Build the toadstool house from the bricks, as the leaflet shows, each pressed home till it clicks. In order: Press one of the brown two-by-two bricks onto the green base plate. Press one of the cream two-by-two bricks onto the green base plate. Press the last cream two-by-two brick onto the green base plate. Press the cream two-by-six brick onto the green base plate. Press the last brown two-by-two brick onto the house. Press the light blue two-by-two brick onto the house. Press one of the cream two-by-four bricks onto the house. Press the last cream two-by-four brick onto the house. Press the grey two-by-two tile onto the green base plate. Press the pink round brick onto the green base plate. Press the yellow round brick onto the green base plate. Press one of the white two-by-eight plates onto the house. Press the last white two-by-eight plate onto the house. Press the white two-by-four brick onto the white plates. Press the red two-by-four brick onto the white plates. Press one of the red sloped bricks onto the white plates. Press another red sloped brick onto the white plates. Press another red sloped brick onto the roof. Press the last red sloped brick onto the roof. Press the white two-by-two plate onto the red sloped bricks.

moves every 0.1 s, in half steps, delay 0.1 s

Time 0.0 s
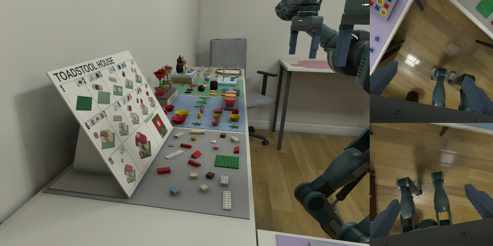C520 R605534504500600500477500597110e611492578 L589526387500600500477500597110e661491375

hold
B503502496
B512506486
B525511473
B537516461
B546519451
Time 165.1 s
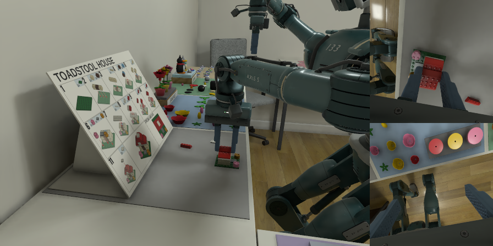C520 R568534531499600500518500598110e612500588 L529586419500600506402499520031e567532350

L498514501
L498504501501500498510
L498502501501500498506
L498500501
L500498500500500500500
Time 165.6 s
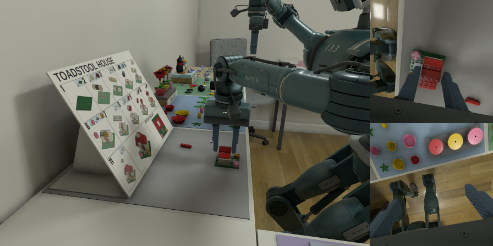C520 R568534530500600500518500598110e612500588 L529586419501600507402500520037e567532350

L500498500498500501500
L502488499494500502500
L502478499488502503500
L500482500
hold
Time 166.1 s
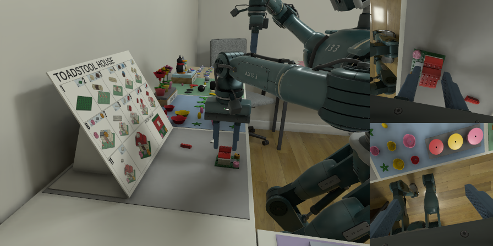C520 R568534530500600500518500598110e612500588 L529583419500600501402499520037e565531352

hold
L500500500500500500478
hold
hold
hold
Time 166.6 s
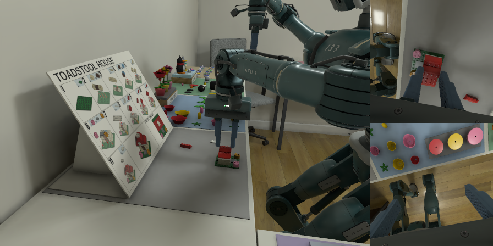C520 R568534530500600500518500598110e612500588 L529583419500600501402499520023e565531352

L500502500
L500512500501500504500
L502522499501500510500
L502522499
L501530498500500500500
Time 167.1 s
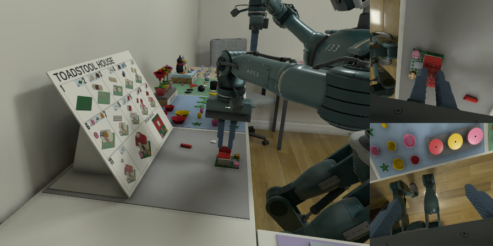C520 R568534530499600500518500598110e612500588 L529584419495600502402494520015e566531351

L501530498499500488500
L501530498496500478500
L502530499495500483500
hold
hold
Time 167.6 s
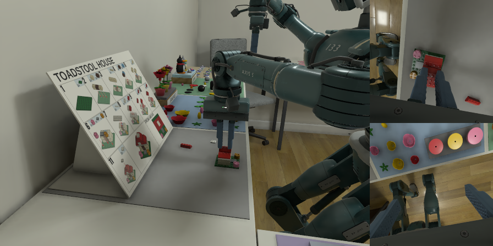C520 R568534531499600500518500598110e612500588 L529584419503600501402503520014e564531353

L501514498501500502500
L501500498502500506500
L501494498
L497488503499500502526e497490503
L481484520500504500500e479486520
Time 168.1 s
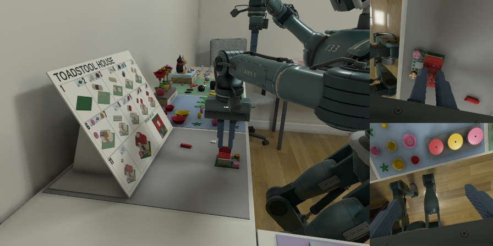C520 R568534530500600500518500598110e612500588 L529583419500600501402500520015e565531352

L463486539500508500500e461488538
L450496553500508500500e450490553
L442502560500510500500
L439504563500510500500
L441508562500510500500
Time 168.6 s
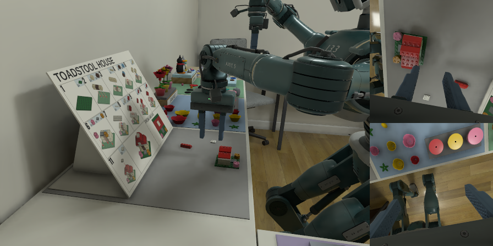C520 R568534530500600500518500598110e612501588 L519581429500600501404500526041e555528363

L444520559500508500500
L449532554501508502500
L467542536501510502500
L483544519500510500500
L493528506
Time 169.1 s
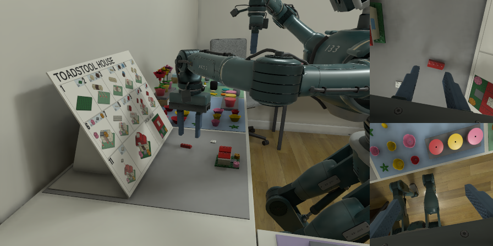C520 R568534530500600500518500598110e612500588 L505587444500600500406500535041e545531380

L498510501
L499502498501500502500
hold
hold
L499504496
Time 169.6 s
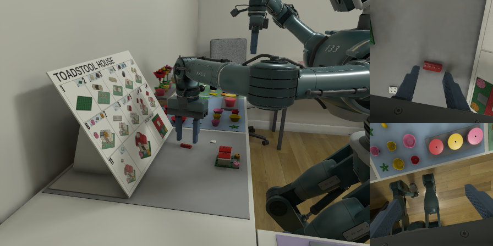C520 R568534530500600500518500598110e612501588 L504591445500600500407500537041e544533381

L498510494
L499518496
L499522498
L500514500
hold
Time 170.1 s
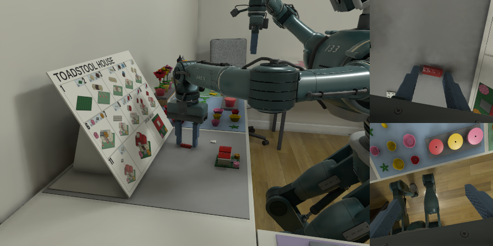C520 R568534530500600500518500598110e612501588 L504595444500600500407500537041e544535380

L500500500
L500500500500500500460
hold
hold
hold
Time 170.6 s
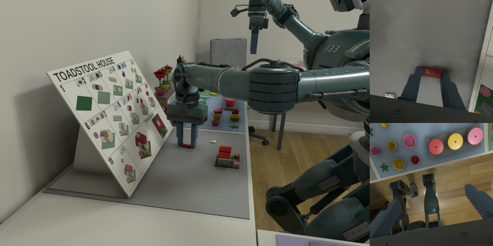C520 R568534530500600500518500598110e612501588 L504595444500600500407500537031e544535380

L500490500
L500472500
L505452496500496500500e504470493
L517436487500492500500
L538442471500490500500
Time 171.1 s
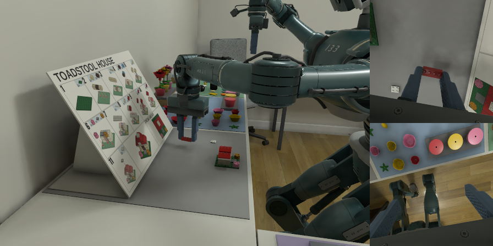C520 R568534530500600500518500598110e612500588 L505585443500600500406500534031e545530378

L561466452500488500500
L577486441500488500500
L584498437499488498500
L578506443499488498500
L562510454499488498500
